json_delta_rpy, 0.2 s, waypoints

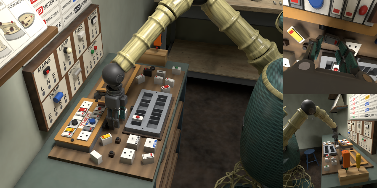R 717 112 69, 0 0 -100, -7 -100 0, 49. Camera 329 1011 965, 23 -75 -62, -96 -29 -1

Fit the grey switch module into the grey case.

{"arm": {"position": {"x": 0.2, "y": -0.2, "z": -4.2}, "rotation": {"roll": 0.0, "pitch": -0.1, "yaw": 0.0}}}
